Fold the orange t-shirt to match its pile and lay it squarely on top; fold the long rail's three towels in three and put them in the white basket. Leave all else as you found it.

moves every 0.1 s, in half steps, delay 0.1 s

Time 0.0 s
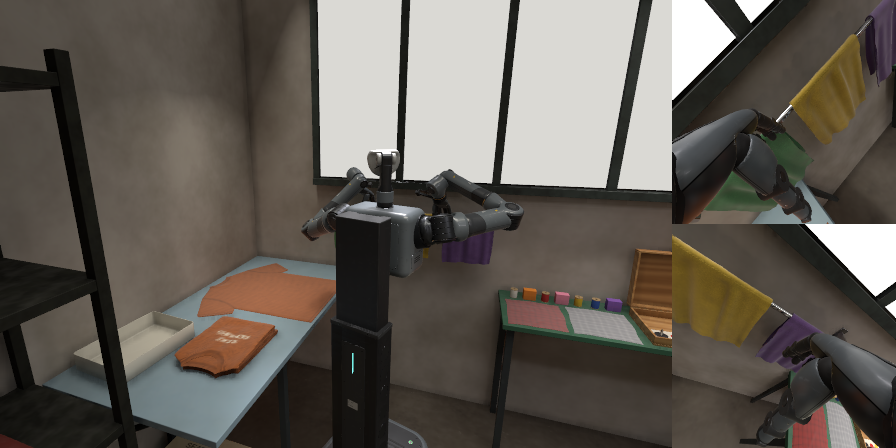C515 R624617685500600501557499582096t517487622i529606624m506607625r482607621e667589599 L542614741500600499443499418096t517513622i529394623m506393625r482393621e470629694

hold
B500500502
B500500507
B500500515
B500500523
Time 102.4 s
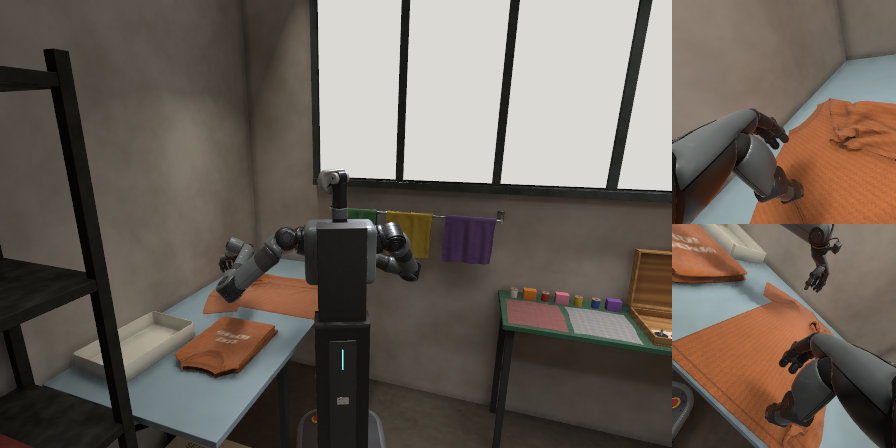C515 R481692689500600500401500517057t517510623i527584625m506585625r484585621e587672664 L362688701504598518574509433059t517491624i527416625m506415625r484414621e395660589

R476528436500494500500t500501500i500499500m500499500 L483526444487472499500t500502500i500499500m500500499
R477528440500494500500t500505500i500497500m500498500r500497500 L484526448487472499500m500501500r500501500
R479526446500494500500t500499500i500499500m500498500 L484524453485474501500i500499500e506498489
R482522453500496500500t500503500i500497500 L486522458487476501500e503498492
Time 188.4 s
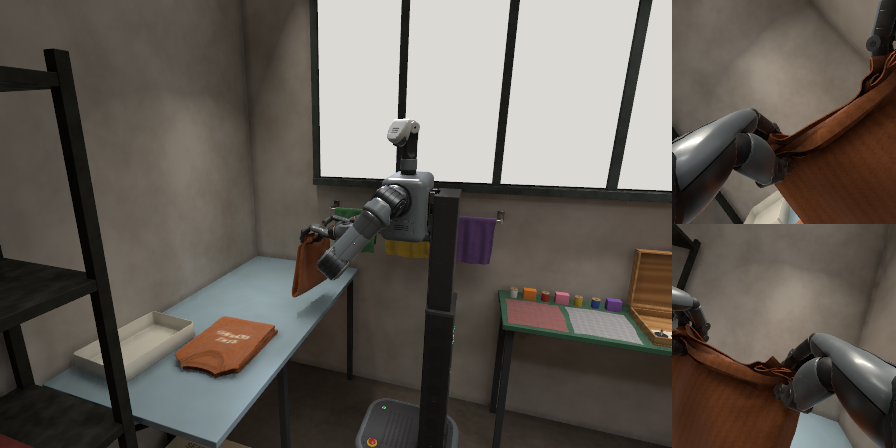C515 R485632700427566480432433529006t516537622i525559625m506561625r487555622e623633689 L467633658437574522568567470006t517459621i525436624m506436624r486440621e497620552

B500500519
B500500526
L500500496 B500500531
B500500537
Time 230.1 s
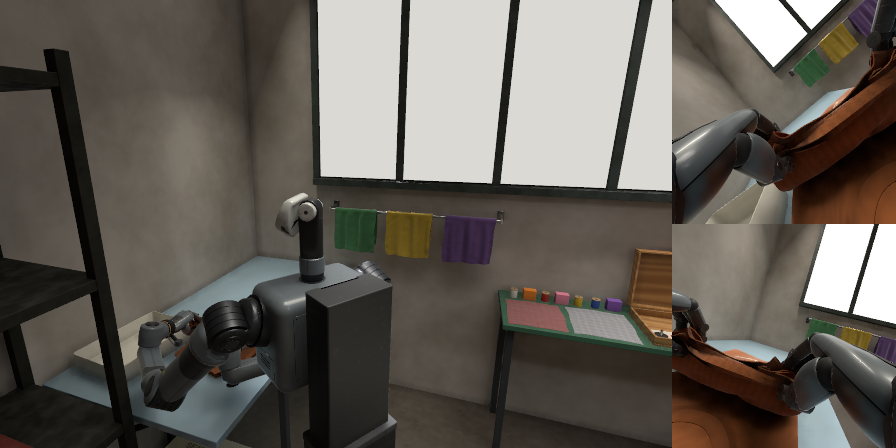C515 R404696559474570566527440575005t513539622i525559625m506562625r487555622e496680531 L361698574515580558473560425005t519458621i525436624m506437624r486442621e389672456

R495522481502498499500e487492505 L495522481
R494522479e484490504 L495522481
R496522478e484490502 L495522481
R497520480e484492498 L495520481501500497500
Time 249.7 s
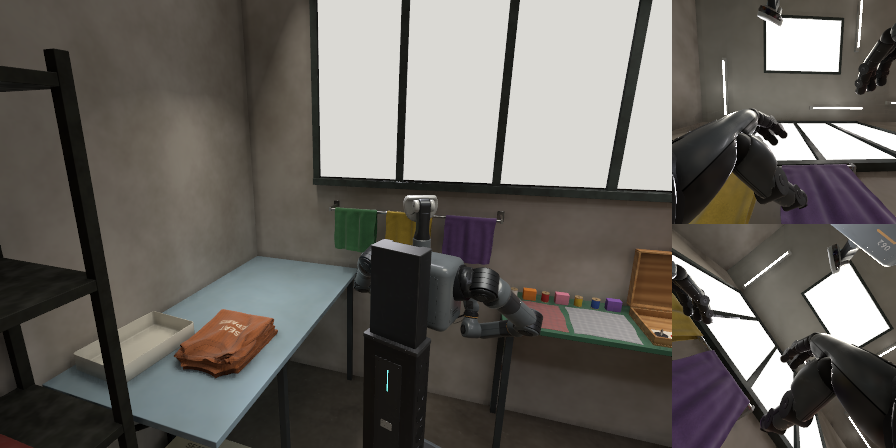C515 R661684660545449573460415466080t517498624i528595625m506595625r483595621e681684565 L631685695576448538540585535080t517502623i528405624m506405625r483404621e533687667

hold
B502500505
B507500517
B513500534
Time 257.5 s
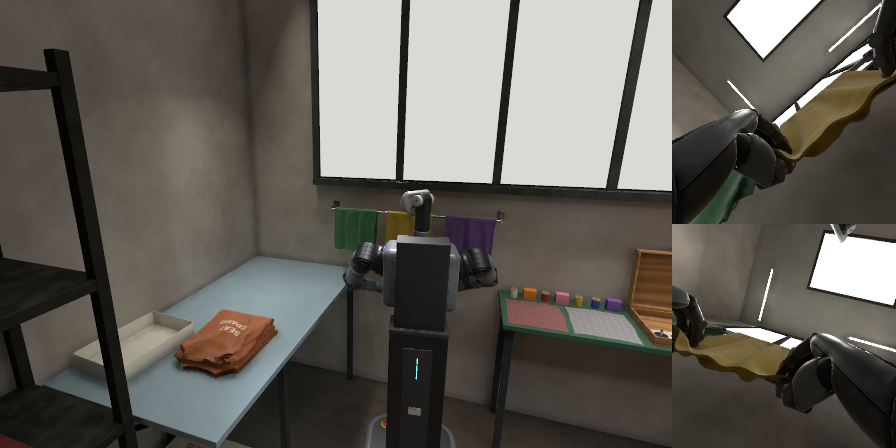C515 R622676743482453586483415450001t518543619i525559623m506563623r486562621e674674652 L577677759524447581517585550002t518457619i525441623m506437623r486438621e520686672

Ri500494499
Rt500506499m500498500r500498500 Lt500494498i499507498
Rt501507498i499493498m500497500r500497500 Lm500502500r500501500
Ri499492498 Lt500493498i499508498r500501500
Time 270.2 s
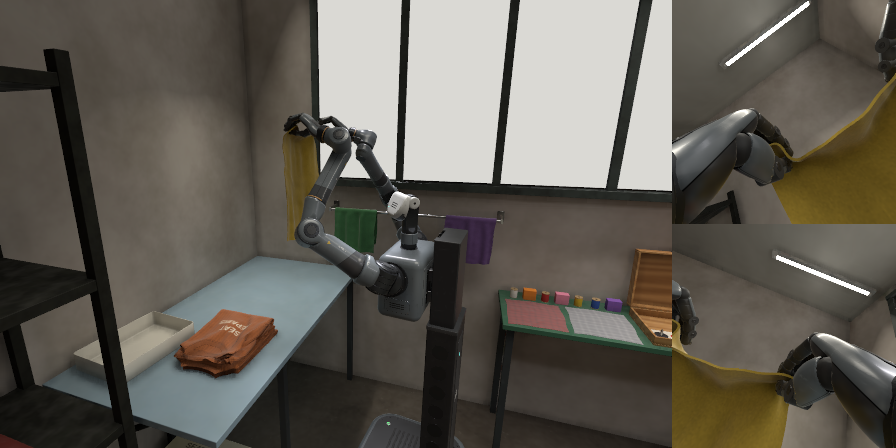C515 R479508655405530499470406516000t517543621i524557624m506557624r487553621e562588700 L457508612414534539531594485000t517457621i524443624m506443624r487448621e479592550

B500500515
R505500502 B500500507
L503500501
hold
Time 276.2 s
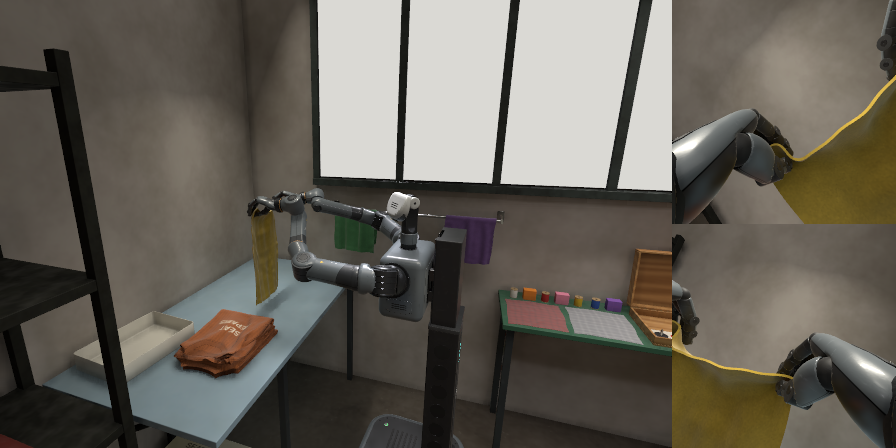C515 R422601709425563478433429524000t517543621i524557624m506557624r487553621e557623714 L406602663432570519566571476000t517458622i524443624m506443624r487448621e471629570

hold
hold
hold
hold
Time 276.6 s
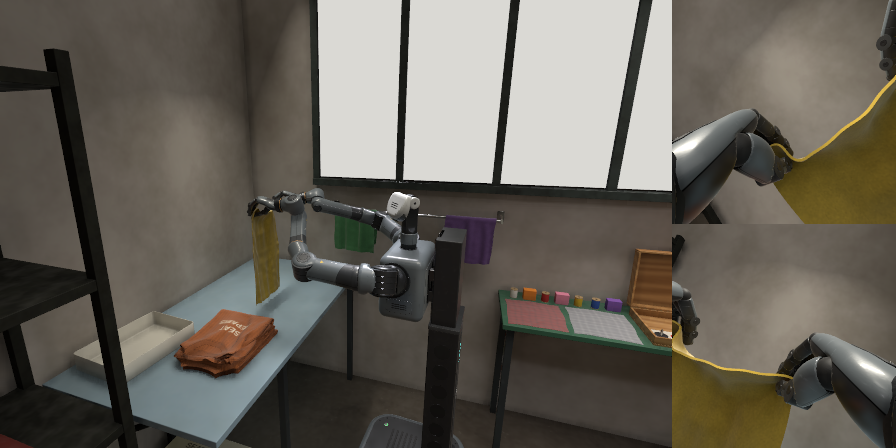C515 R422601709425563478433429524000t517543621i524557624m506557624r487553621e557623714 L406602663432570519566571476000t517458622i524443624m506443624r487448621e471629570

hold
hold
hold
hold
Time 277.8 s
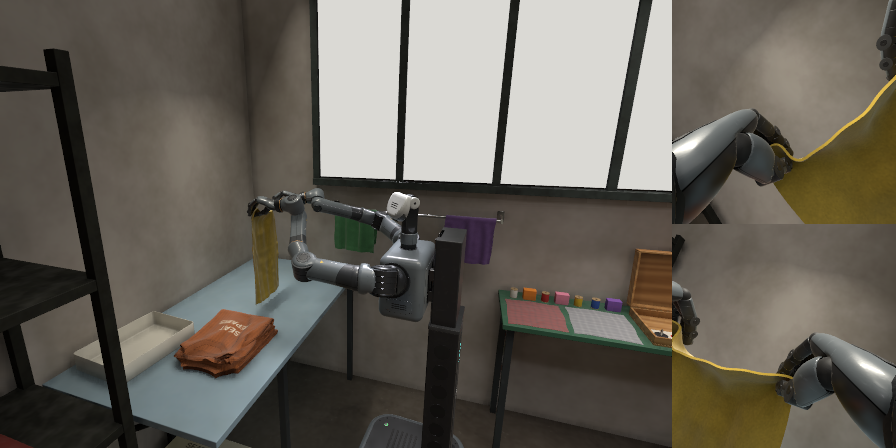C515 R422601709425563478433429524000t517544621i524557624m506557624r487553621e557623714 L406602663432570519566571476000t517458622i524443624m506443624r487448621e471629570

R509528496499500496500 L509528496499500496500
R513532495498500494500 L513532495500500496500
R517536494 L517538494500500494500
R522542491500500494500 L522540491498500494500e494520485
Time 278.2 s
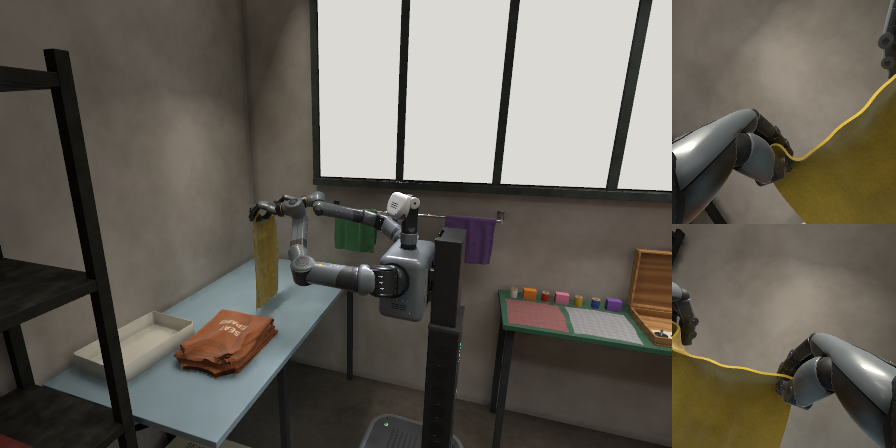C515 R424608708427565478431432525000t517544621i524557624m506557624r487553621e559625715 L408609662434573518569568476000t517458622i524443624m506443624r487448621e471633569

R524542491497500493500 L524542491497498493500e496516484
R526538490497498493500 L524538491497500493500
R528538489497498493500 L526538490497500493500
R528536489497500493500 L529536491497500493500
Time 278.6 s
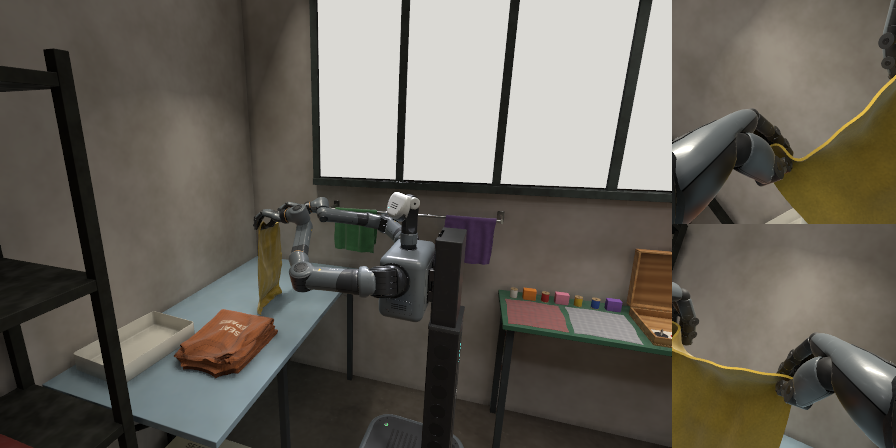C515 R430617706431568476428436525000t517544621i524557624m506557624r487553621e565628717 L413618660438576517572564475000t517458622i524443624m506443624r487448621e470637565

R531534490497500493500 L531534490497500493500
R532534488498500494500 L530534489497500493500
R532536488498500494500 L530534489497500493500
R530536489497500493500 L530536489497500493500
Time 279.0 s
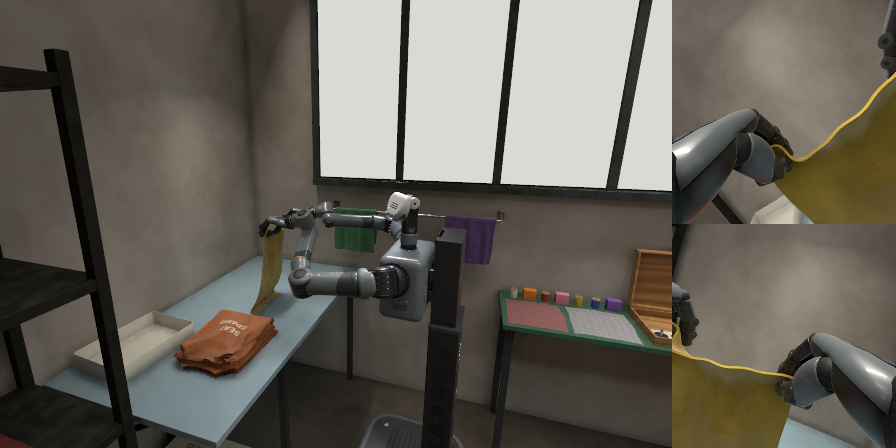C515 R437625704434571475425440527000t517544621i524557624m506557624r487553621e572629719 L420626658442580515575560474000t517458622i524444624m506443624r487448621e470642563

R530534489496500491500 L531534490496500491500
R532534488498498488500 L530534489496498489500
R532534490498498488500e528482500 L532534488496500489500
R532534490496500489500e530482499 L532534490496500489500
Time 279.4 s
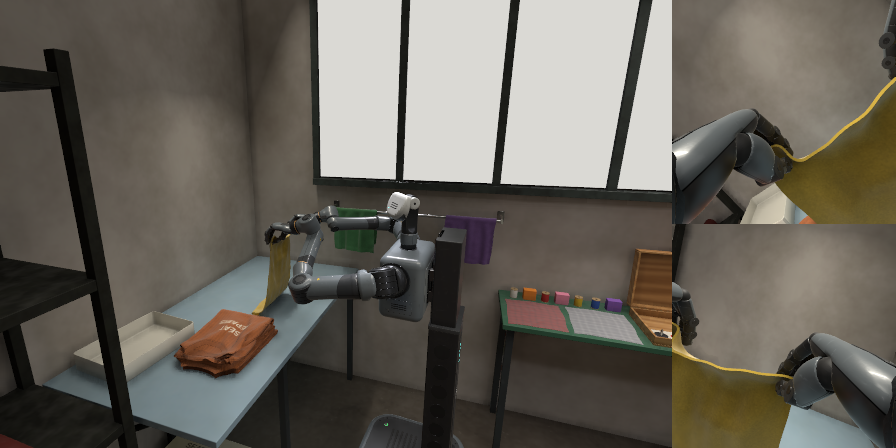C515 R443633701439575474421446528000t517544621i524557624m506557624r487553621e579629720 L427634655447584513580554473000t517458622i524444624m506443624r487448621e470647561

R532532488496500489500 L532532490496500489500
R532534488496500489500 L532534490496500489500e502512493
R532532488496500491500 L532532488496500489500
R534532487496500491500 L532534488496500491500
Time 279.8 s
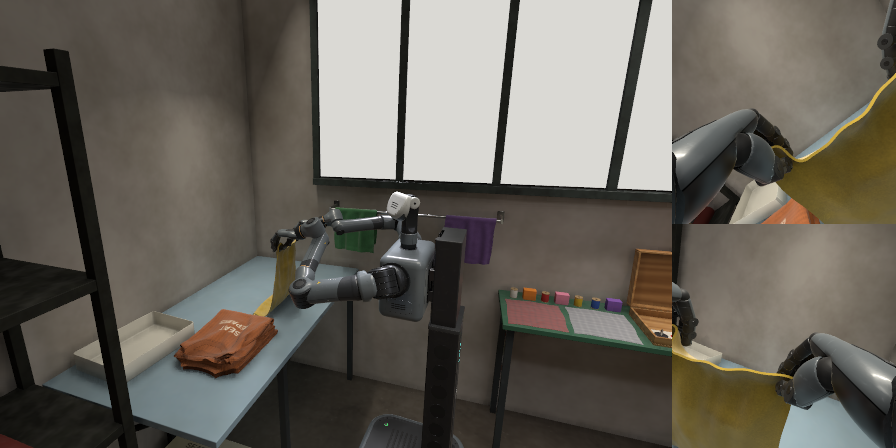C515 R451641699445579471417453530000t517543621i524557624m506557624r487553621e585626719 L435641653454588511583547471000t517458622i524444624m506443624r487448621e470651560

R534530487496500491500 L532532490496500491500
R532532490498500490500 L532532488495500491500
R532532490498498490500 L532532488496500491500
R534532487496498491500 L532532490496500491500
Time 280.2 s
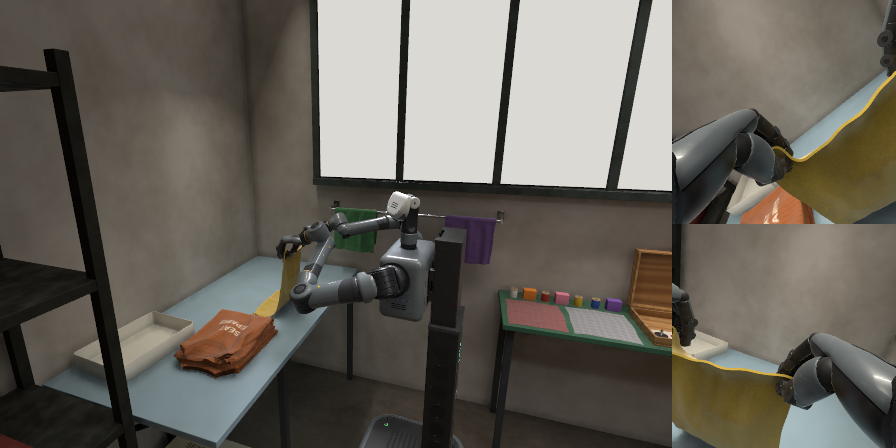C515 R458648696451582470414460531000t517543621i524557624m506557624r487553621e591624719 L442649650460591508586540469000t517458622i524444624m506443624r487448621e471655558

R534532487497500493500 L532532490497500493500
R532532488497500493500 L532532490497500493500
R530528489497500493500 L530530489497500493500
R526526490497500493500 L526526490497500493500
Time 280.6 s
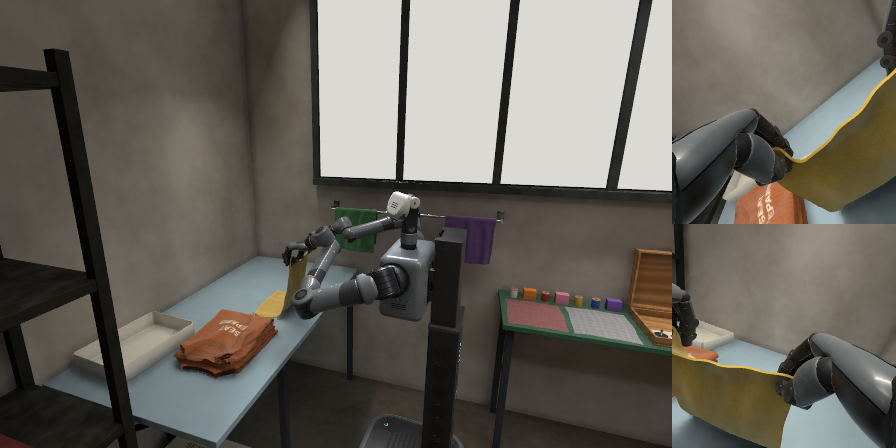C515 R465655694456584468412465532000t517543621i524557624m506557624r487553621e597622717 L449656648466594507589534469000t517458622i524444624m506443624r487448621e473660557

R521522492 L521520492498498494500
R517516494499500496500 L515516494499500496500
L507510497
Le497494499
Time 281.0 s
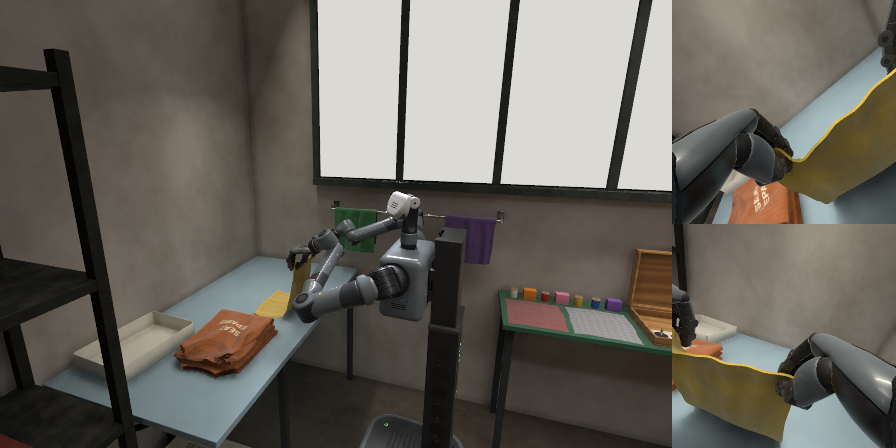C515 R470659692458585467411469532000t517543621i524557624m506557624r487553621e600620716 L453660646469595506590531468000t517458622i524444624m506443624r487448621e474663556

R499500498
L500498500
hold
hold
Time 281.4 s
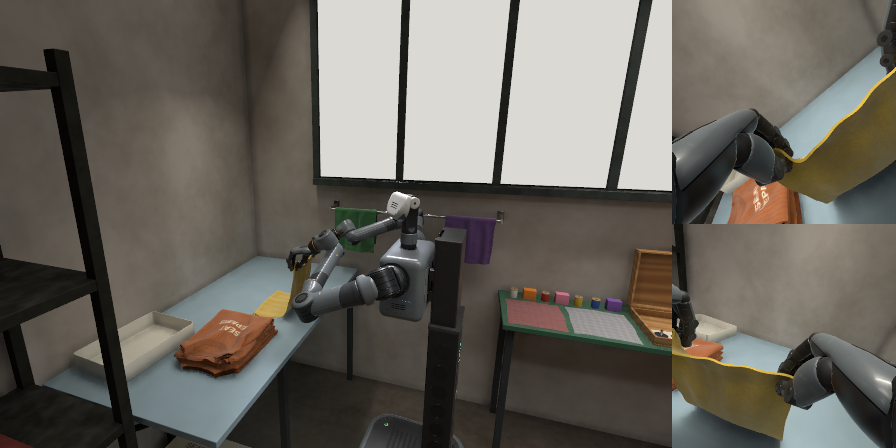C515 R470659692459585467411469532000t517543621i524557624m506557624r487553621e600620716 L453660646469595505590531468000t517458622i524444624m506443624r487448621e474663556

hold
hold
hold
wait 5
R506502498499500498500 L506502498499500496500
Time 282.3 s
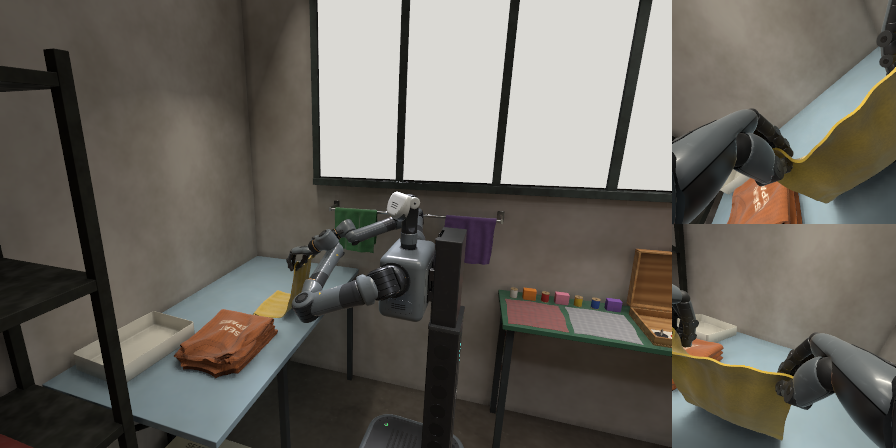C515 R470659692459585467410469532000t517543621i524557624m506557624r487553621e600620716 L454660646469595505590531468000t517458622i524444624m506443624r487448621e474663556

R513504495498500494500 L513504495498500494500
R519506493497500493500 L519506493497500493500
R525508493496500491500 L524508491496500491500
R529508491497500486500 L529508491496500489500
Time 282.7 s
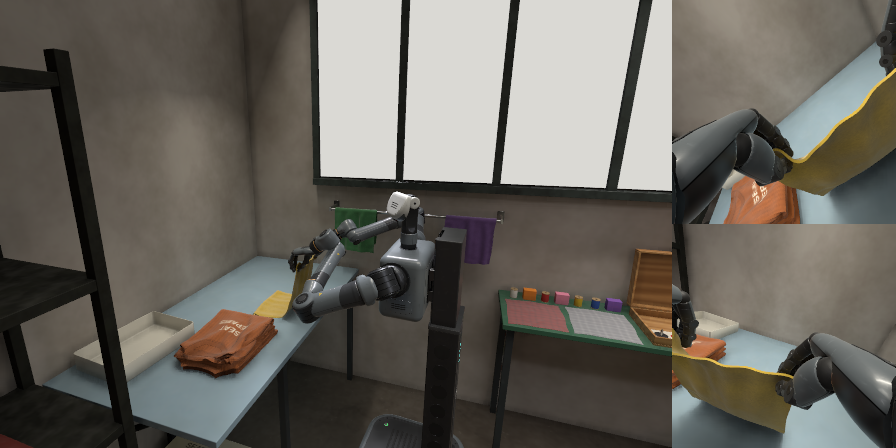C515 R473661691462586465409473533000t517544621i524557624m506557624r487553621e602618715 L457661645474596504591526468000t517458622i524444624m506443624r487448621e474664556

R528508489497500486500 L529508491495498487500
R530510489495498487500 L530510489495500487500e495488498
R531510490495498487500 L530510489495500487500e481462484
R530508489495500487500 L530508489495500487500e478450483
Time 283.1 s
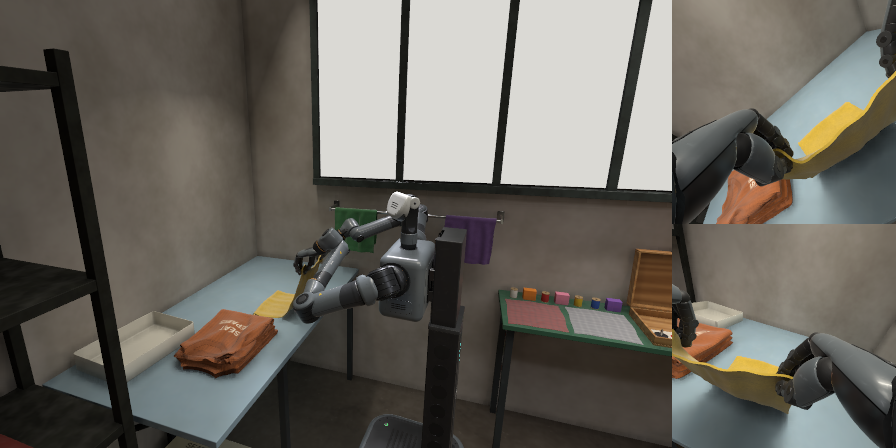C515 R480663689471588462407484533000t517544621i524557624m506557624r487553621e605615713 L464664642483599500593516467000t517458622i524444624m506443624r487448621e474664557

R530508489497500486500 L530508489495500487500e484458485
R530510489497500486500 L530510489495500487500e489468489
R530510489495500487500 L531510490494500485500e491474488
R530510489495500487500 L529508491496500484500e493476492
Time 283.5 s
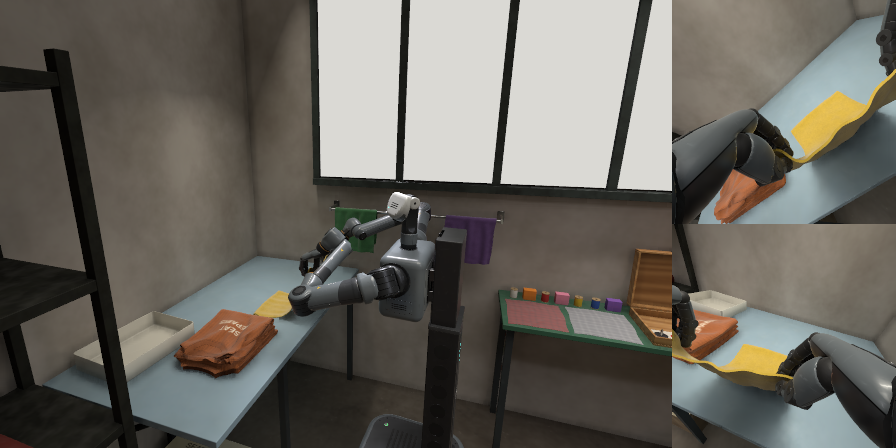C515 R487665686480589459406494533000t517544621i524557624m506557624r487553621e608612711 L471666640493600496594506467000t517458622i524444624m506443624r487448621e471655554

R531510490495500487500 L528510489497500486500e495480493
R530510489495498487500 L531510490495500487500e495486493
R530510489497498486500 L531510490495500487500e497486497
R528510489497500486500 L529510491495500487500e495482493
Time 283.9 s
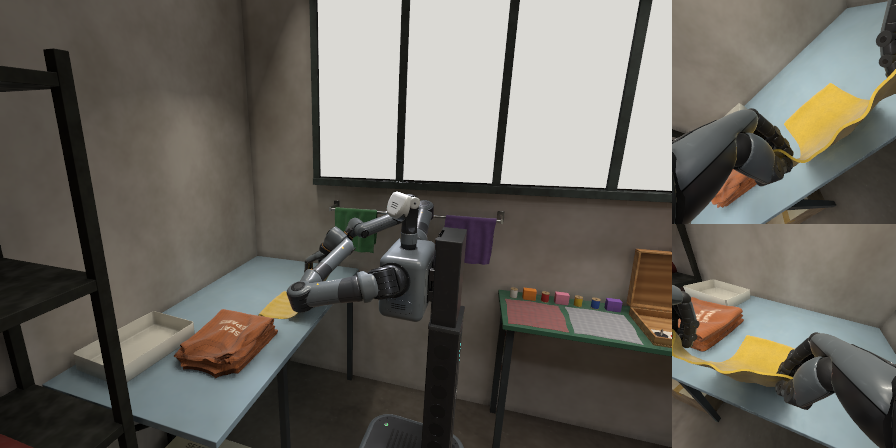C515 R494668683489589456406505533000t517544621i524557624m506557624r487553621e611609709 L478668638503600493594495467000t517458622i524444624m506443624r487448621e469651552

R525508493496500489500 L524508491496500489500e495476493
R519506495496500491500 L519504493496500491500e495478493
R513504495497500493500 L513504495498500494500e497482497
R507502497e500492496 L507502497499500496500
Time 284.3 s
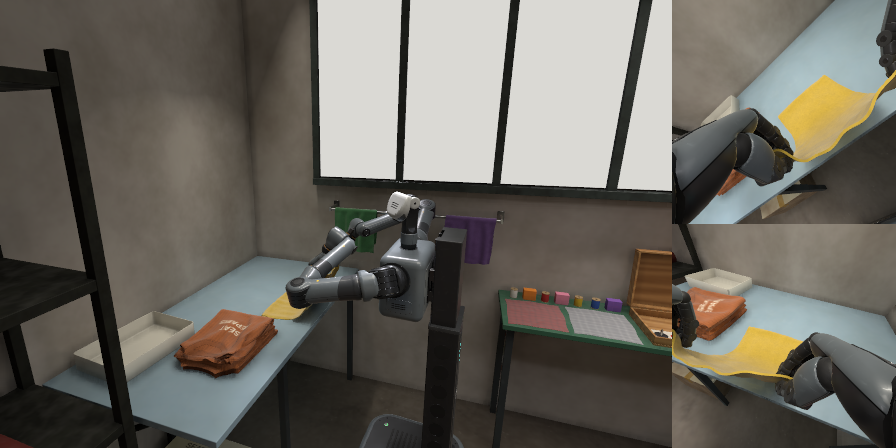C515 R499669682496588453406513533000t517544621i524557624m506557624r487553621e613608707 L483670636511599490594487467000t517458622i524444624m506443624r487448621e469646551

Re499490496
hold
hold
hold
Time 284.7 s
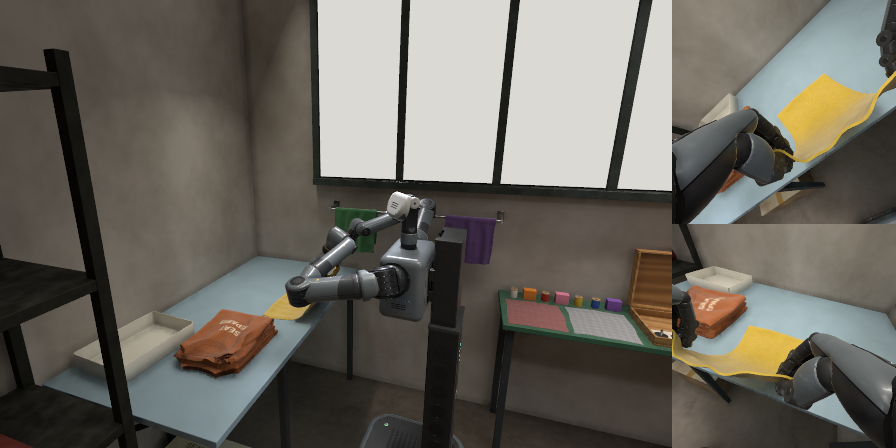C515 R500670681497588453407514533000t517544621i524557624m506557624r487553621e613606707 L484670635512599490593485467000t517458622i524444624m506443624r487448621e468645551

hold
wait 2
R498508501 L499508503
R496518501499500498500 L495518504499500498500e498492494
R493526503499500496500 L491526504499500496500e496482484
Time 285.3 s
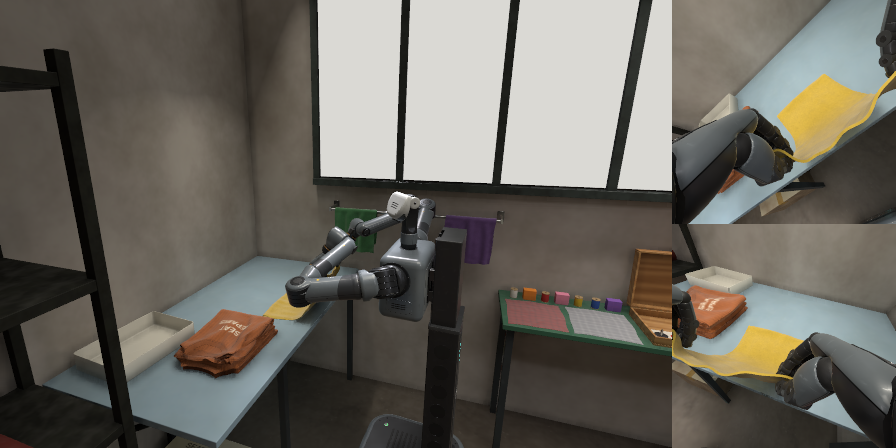C515 R500670682497588453407514533000t517544621i524557624m506557624r487553621e613607707 L484671636512599490593486467000t517458622i524444624m506443624r487448621e468645551

R490530506499500496500 L487530505500500496500e497478482
R486534508498500494500 L486536508500502496500e498476488
R483538506498502494500 L483538506499502496500e498478488
R481538507498502494500 L479536508500500494500e499482492
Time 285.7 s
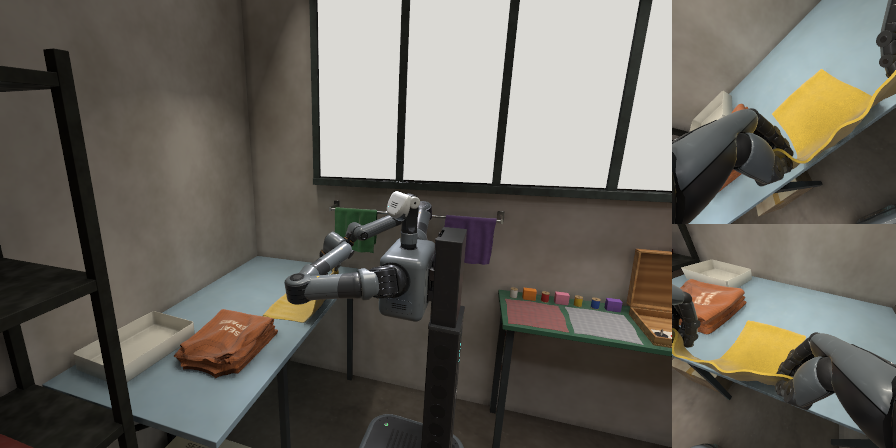C515 R497677683500588452407518532000t517544621i524557624m506557624r487553621e608612711 L481678637515598489593482467000t517458622i524444624m506443624r487448621e468640548

R480538510500500494500 L478536510500500494500e500498494
R478538509500500494500 L478536509498500494500e501510502
R476536509498500494500 L474534510498500494500
R474534510498500494500 L472532511499500492500
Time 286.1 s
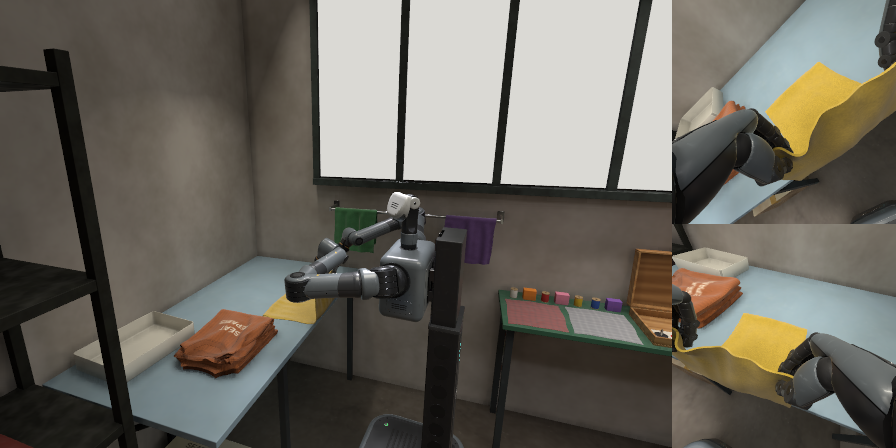C515 R493685685504587451408523533000t517543621i524557624m506557624r487553621e602620716 L477686639519597487592478467000t517458622i524444624m506443624r487448621e468639547

R472532511497500493500 L470532511499500492500
R470530511497500493500 L470530511498500494500
R470532511500500494500 L472532511498500494500
R472532511499500492500 L472534511497500493500
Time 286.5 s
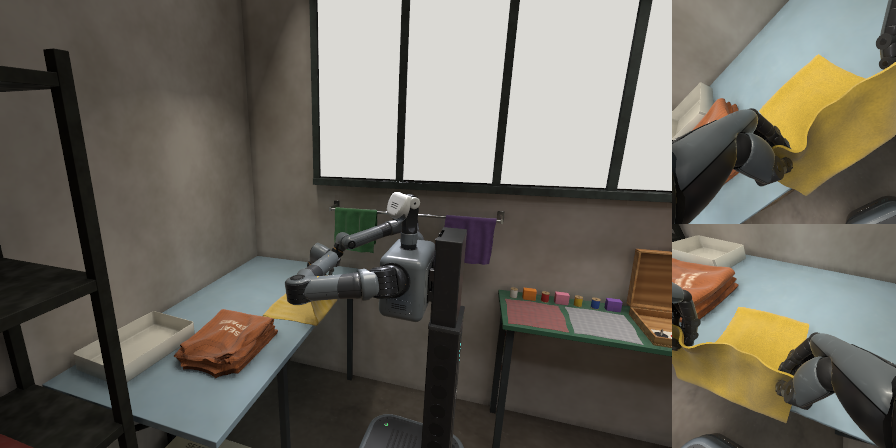C515 R487693687509585448410529532000t517543621i524557624m506557624r487553621e593629719 L470693641525596486590472467000t517458622i524444624m506443624r487448621e468643549

R474532510497500493500 L472534511496500491500
R473532508497500493500 L473534508498500490500
R475532507498500490500 L475536507498500490500e504524511
R477534507498500490500 L477536507496500491500
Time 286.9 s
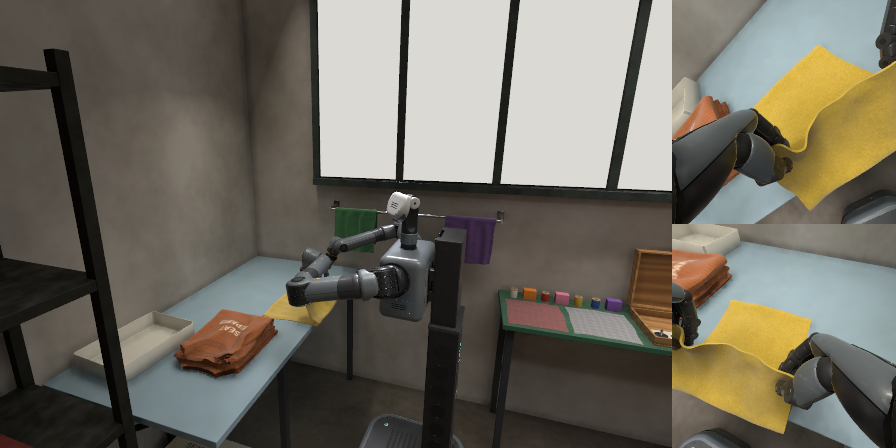C515 R480701690515583446412536531000t517543621i524557624m506557624r487553621e583638720 L464702644532593483588464468000t517458622i524444624m506443624r487448621e469647552

R477534507496502491500 L478536509496500491500
R481532507496502491500 L479536508496500491500
R485530506496500491500 L484532504497498493500
R489524504497500493500 L488526502500498494500
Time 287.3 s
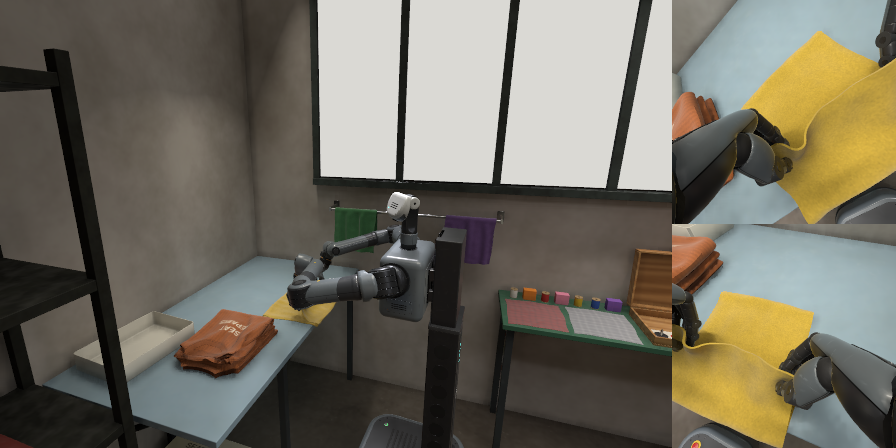C515 R476707691520580444415543530000t517543621i524557624m506556624r487553621e577643719 L460709645539590480585457469000t517458622i524444624m506443624r487448621e470650555

R493518503500500494500 L493520503500500494500
L496510501
R500502500
hold
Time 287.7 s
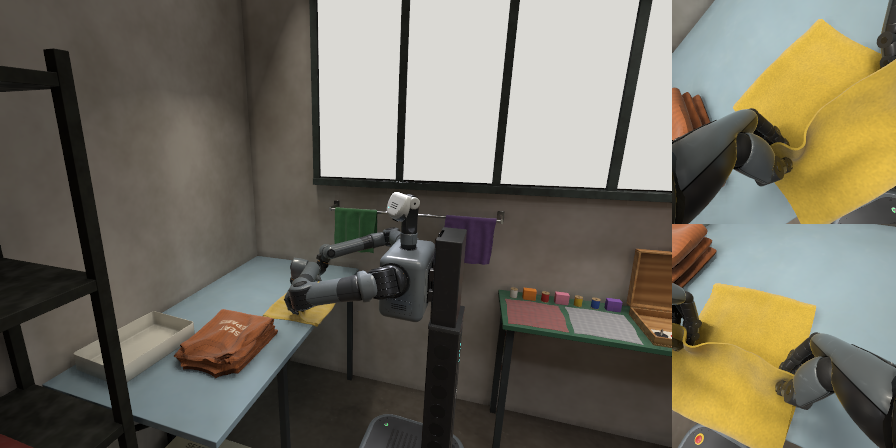C515 R474711692525579443417547530000t517543621i524557624m506556624r487553621e573646719 L458714646543588480583453470000t517458622i524444624m506443623r487448621e470652557

hold
hold
hold
hold
hold
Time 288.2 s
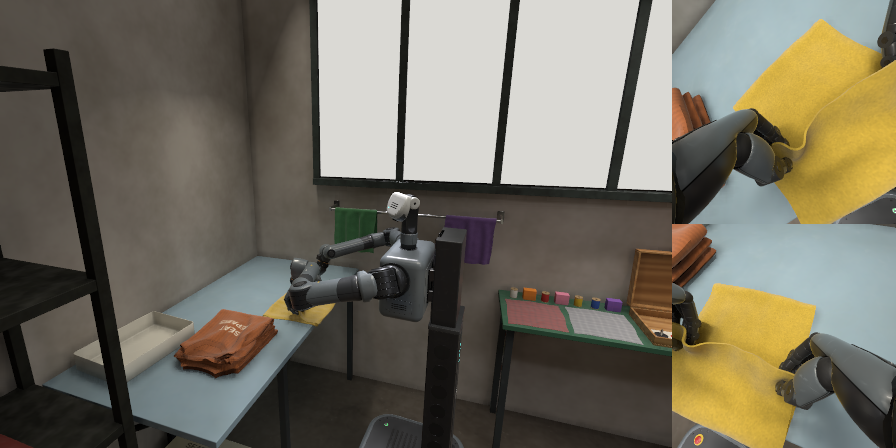C515 R474711692524579443417547530000t517543621i524557624m506556624r487553621e573646719 L458713646542588480583453470000t517458622i524444624m506443623r487448621e470652557

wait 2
R498498501t501510496i499491497r500501500 L500498500t502488496i499509497m500503499
R498496501t501502499i500496499m500500499r500504500 L500496500t501496499i500504499m500501500r500496500
R498494501t500489502i501506500m500507501r499508499 L498494501t500510501i501493500m500493501r499492499
Rt500490502i500503500m500504501r499507500 L498494501498500501500t500508501i500496500m500497501r499493500
R498496501t500484502i501509500m500509501r499509500 L498494501t500515501i501490500m500491500r499491500
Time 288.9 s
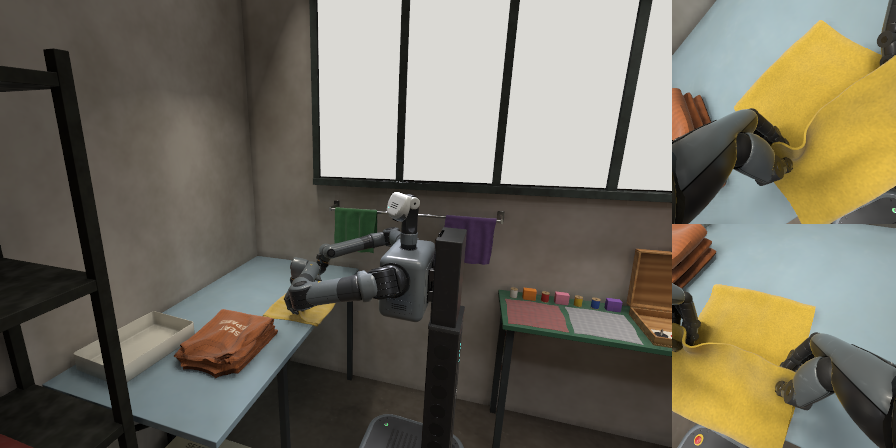C515 R474711692524579443417547530000t517542622i524558624m506558623r487556621e573646719 L458713646542588480583453470000t516459622i524443624m506442624r487444621e470652557

R498496501t499493501i500503500m500502500r500504500 Lt500506501i500497500m500498500r500496500
R497496499t500492500i501507500m500507500r499508500 L498496501t500508500i501493500m500493500r499492500
R497494499t500490500i501510500m500510500r499511500 L497494499t500510500i501490500m500490500r499489500
R493490503499500503500t500489500i501511500m500512500r499511500 L492490501501500502500t500512500i501489500m500488500r499489500
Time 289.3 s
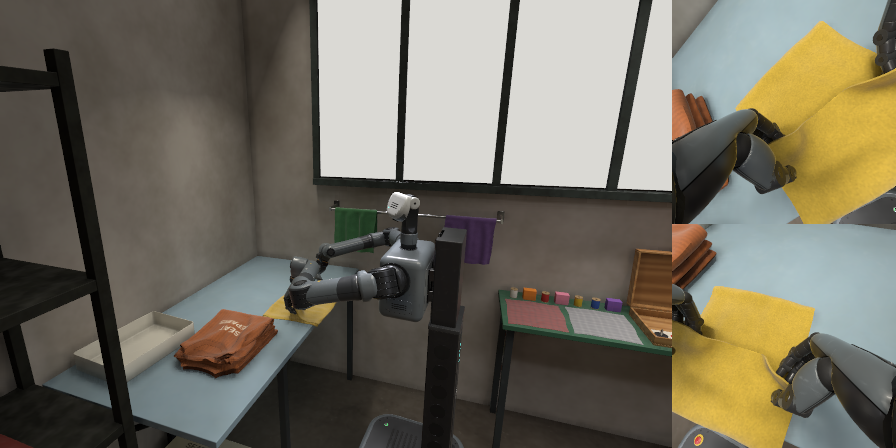C515 R474710692524579443417547530020t517529624i525565624m506565624r486564621e572646719 L457712646542588479583453471019t516471623i525435624m506436624r486436621e470651558

R485488506500500504500m500508500r499508500 L485488506501500504500r499491500
R475488507501500504500 L474486510501500504500t500504500
R468488510503500503500 L466486511501500504500r500498500
R466488511508498505500 L466488511503500507500
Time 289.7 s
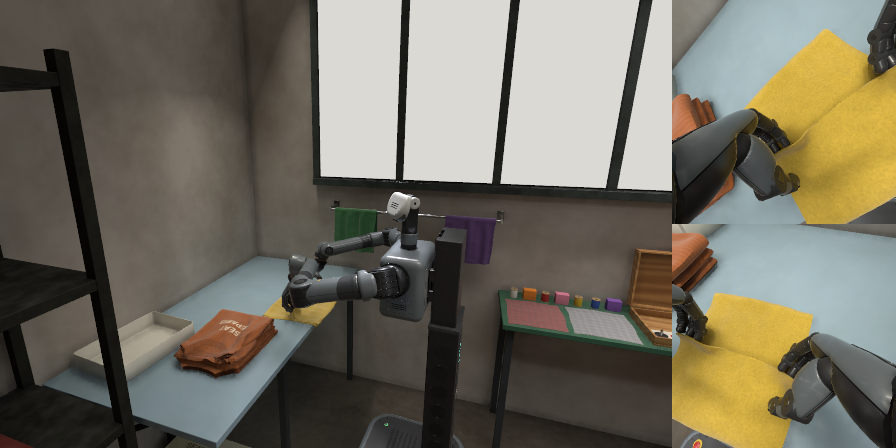C515 R470708693522579443416545530041t517518624i526575624m506576624r485576621e570646718 L454709647540589480584455470041t516482623i526425624m506424624r485424621e470650559

R466492511514496508500 L469490510504500511500
R466492511516496509500 L469492508507500512500
R465492509516496509500 L467492508507500512500
R460492513519496510500 L462494506507498512500
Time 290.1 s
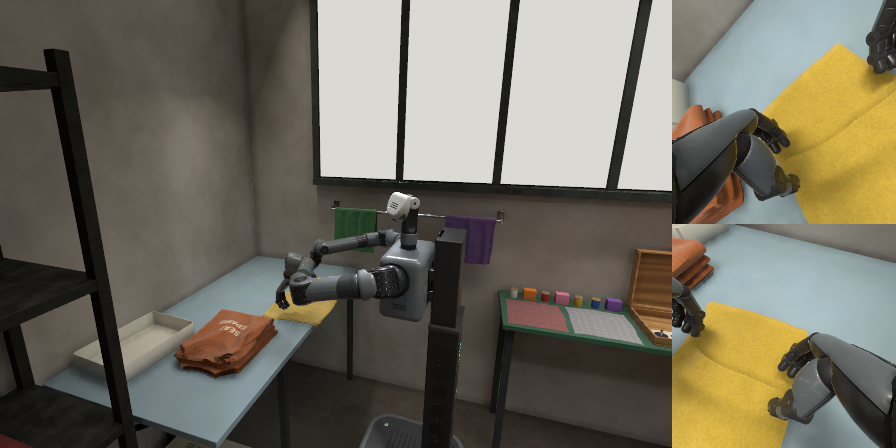C515 R462706696520585451413538531042t517518624i526576624m506576624r485576621e565646717 L446707650534592483587462469042t516482623i526425624m506424624r485424621e470649560

R458494514519494510500 L460494509507498512500
R458496514520494507500 L460494507508500514500
R459496511520494507500 L462494508508500514500e498492501
R461496511519496510500 L464498505507498512500
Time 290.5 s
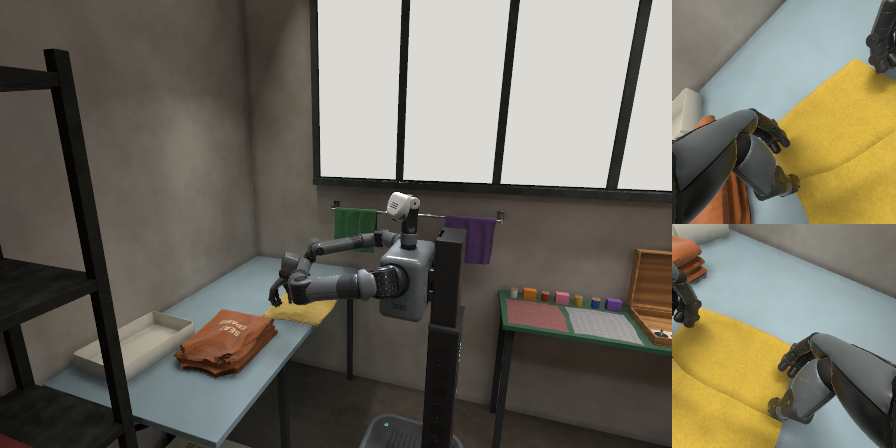C515 R453705700516592464410528532042t517518624i526576624m506576624r485576621e559647715 L437706652525596488590472468042t516482623i526425624m506424624r485424621e470649560

R464500512519498510500 L464498507508500514500
R467506508519498510500 L468504506506500515500
R467508508519498510500 L468508506505500513500
R469514508519498510500 L468514506507500512500
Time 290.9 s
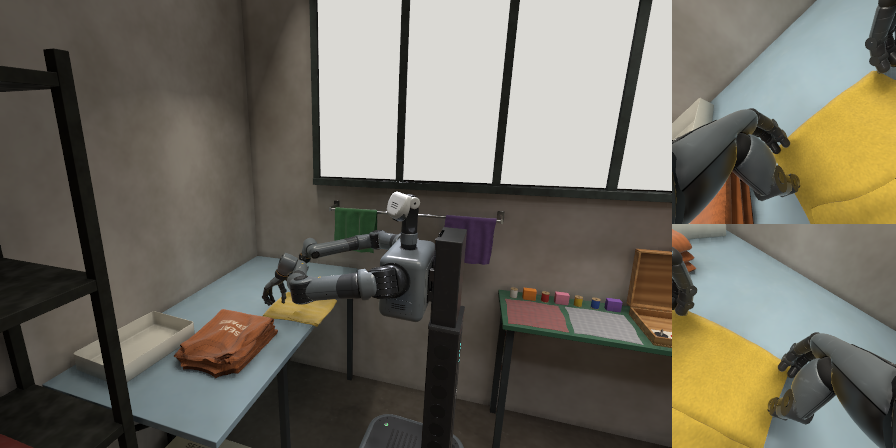C515 R445705703510597478407517533042t517518624i526576624m506576624r485576621e553648712 L429706653515599493593484467042t516482623i526425624m506424624r485424621e470648561

R471520507519498510500 L470520505508500514500
R475522507519498510500 L474522504506500515500
R479522506516498509500e484508491 L478520504505500513500
R482518505513500506500 L484518502504500509500
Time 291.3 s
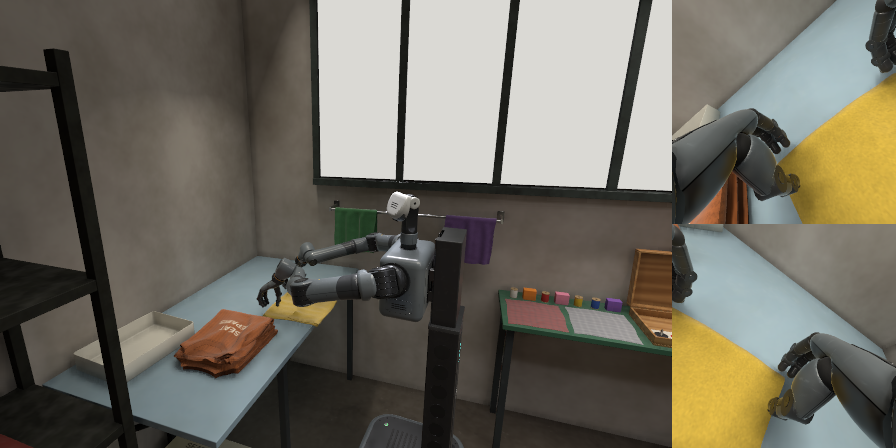C515 R438709705504600493406506533042t517518624i526576624m506576624r485576621e549651710 L422710655505600497594494466042t516482623i526425624m506424624r485424621e471651561

R488514502508500505500 L489514500504500505500
R494508500 L494508500503498503500
R500502500503500501500
hold
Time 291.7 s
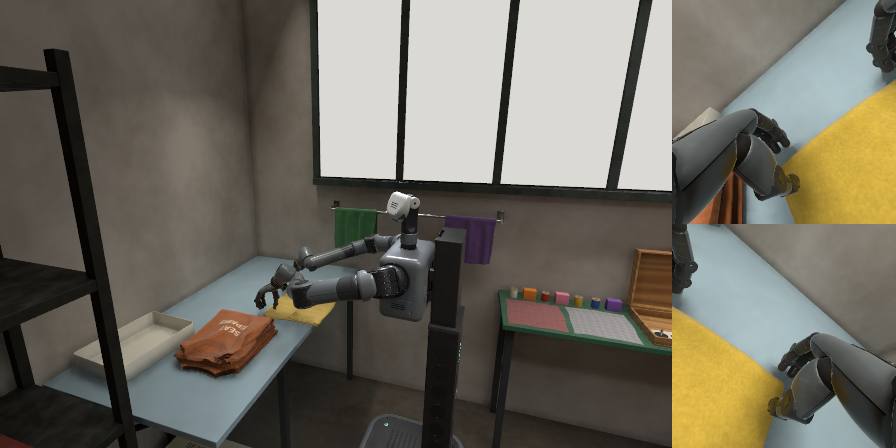C515 R435712706500600499406500533042t517518624i526576624m506576624r485576621e548652709 L419713655500600500594500467042t516482623i526425624m506424624r485424621e471653561

hold
hold
hold
R500502500
hold
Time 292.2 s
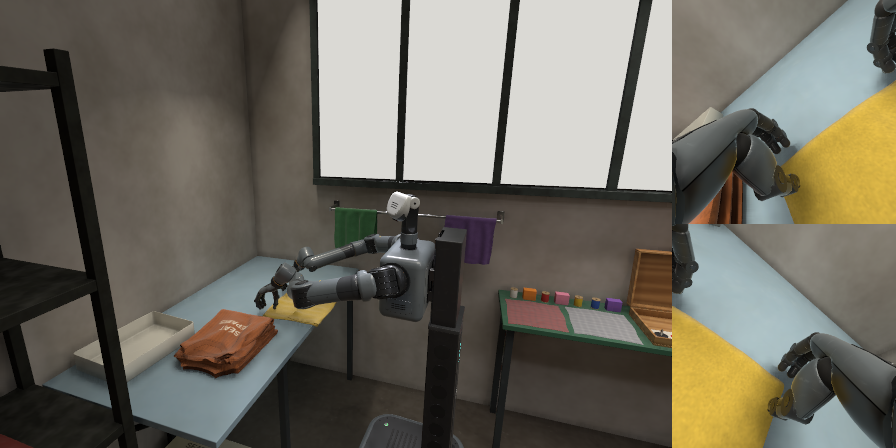C515 R435712706500600500406500533042t517518624i526576624m506576624r485576621e548652709 L419713656500600500594500467042t516482623i526425624m506424624r485424621e471653561

hold
R500500500
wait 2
R499506496 L499506496
R496512491 L497514493
R496516489 L496518491
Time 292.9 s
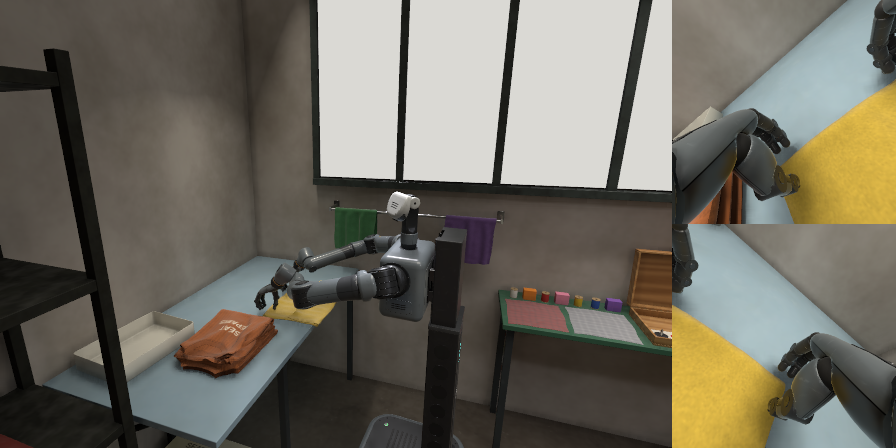C515 R435713706500600500406500533042t517518624i526576624m506576624r485576621e547652708 L419714655500600500594500467042t516482623i526425624m506424624r485424621e471653561

R496514489 L498516490500502500500
R498514488 L498516490
R498514490 L497516493
R498508494 L498510494
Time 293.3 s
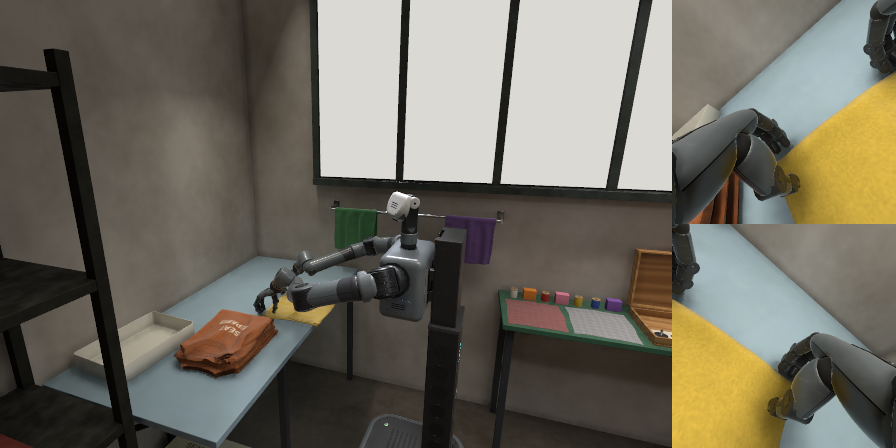C515 R434717703500600500406500533042t517518624i526576624m506576624r485576621e546654707 L418718653500600500594500466042t516482623i526425624m506424624r485424621e471655559

L499502498
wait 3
R500500500
R500502500 L500502500
R500506500 L500506500
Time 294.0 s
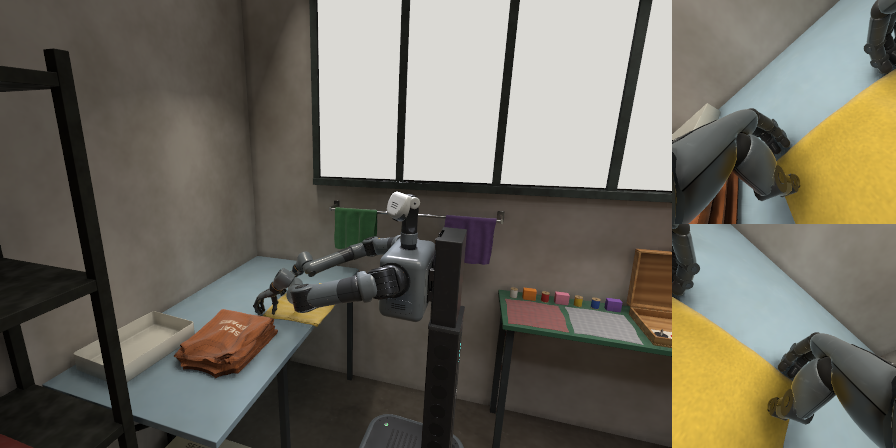C515 R433717703500600500406500533042t517518624i526576624m506576624r485576621e546655707 L418719653500600500594500466042t516482623i526425624m506424624r485424621e472656559

R500508500 L502508499
R502506499 L502506499
R502508499 L500506500
L500508500
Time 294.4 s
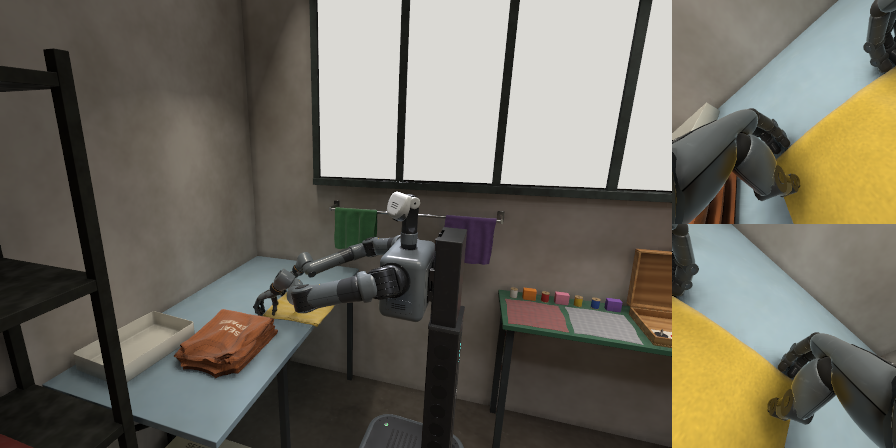C515 R433718703500600500406500534041t517518623i526576624m506576624r485576621e546656706 L418720652500600500594500466042t516482623i526425624m506424624r485424621e472656559

L500508500
R500510500 L500510500
hold
Rt500501500i500498500m500498500r500498500 Lt501498500i500502500m500502500r500502500
R502510499t501507500i500497500r500495500 Lt501494500r500505500
